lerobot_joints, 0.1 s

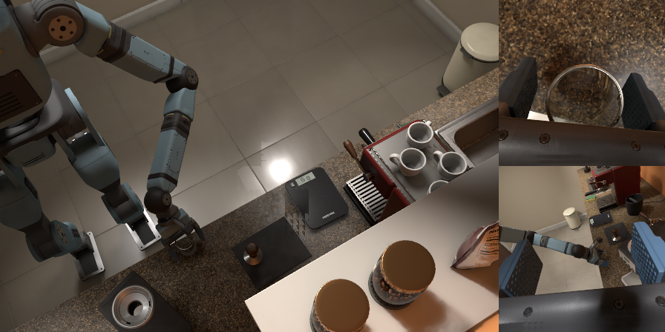R joints 52 29 -25 107 -73 61 -22, 580 -114 575, 7 99 -7, 99 -8 -15, 94. L joints 12 37 -38 103 5 -63 -126, 571 308 34, 63 9 -77, 14 -99 0, 85. Torso joints 517. Camera 1116 306 1435, -43 18 -88, 49 87 -6
{"right_j1.pos": 52.0, "right_j2.pos": 28.6, "right_j3.pos": -25.3, "right_j4.pos": 106.9, "right_j5.pos": -72.9, "right_j6.pos": 61.2, "right_j7.pos": -22.3, "right_grip.pos": 100, "left_j1.pos": 12.4, "left_j2.pos": 37.1, "left_j3.pos": -38.3, "left_j4.pos": 102.7, "left_j5.pos": 5.2, "left_j6.pos": -62.6, "left_j7.pos": -126.0, "left_grip.pos": 90, "t1.pos": 516.8}

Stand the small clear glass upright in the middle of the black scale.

{"right_j1.pos": 52.0, "right_j2.pos": 28.6, "right_j3.pos": -25.4, "right_j4.pos": 106.8, "right_j5.pos": -72.9, "right_j6.pos": 61.2, "right_j7.pos": -22.3, "right_grip.pos": 100, "left_j1.pos": 12.5, "left_j2.pos": 37.1, "left_j3.pos": -38.4, "left_j4.pos": 102.6, "left_j5.pos": 5.2, "left_j6.pos": -62.6, "left_j7.pos": -126.0, "left_grip.pos": 53, "t1.pos": 516.8}
